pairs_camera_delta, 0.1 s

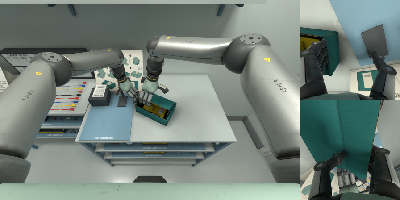R -10 2 690, -15 73 67, -47 54 -70, 23, tips 0 -18 142, 23 23 146, 0 23 146, -23 23 146. L -134 -16 814, 19 69 70, -85 -25 47, 108, tips 0 64 145, 23 -62 147, 0 -62 147, -23 -62 147. Base. Head 0 52. Camera 1562, 0 -61 -79

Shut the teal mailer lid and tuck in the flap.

R: position x=+1 y=+0 z=+3 rotation rx=-0.1 ry=+0.1 rz=+0.0 grip=-1 thumb thumb_x=+0 thumb_y=+1 thumb_z=-1 index index_x=+0 index_y=+0 index_z=-1 middle middle_x=+0 middle_y=+0 middle_z=-1 ring ring_x=+0 ring_y=+0 ring_z=-1 | L: position x=+0 y=+10 z=+10 rotation rx=+1.3 ry=-2.4 rz=+1.9 grip=-15 thumb thumb_x=+0 thumb_y=+0 thumb_z=+0 index index_x=+0 index_y=+10 index_z=+2 middle middle_x=+0 middle_y=+4 middle_z=+1 ring ring_x=+0 ring_y=+6 ring_z=+2 | base forward=+0 left=+0 turn_left=+0.0
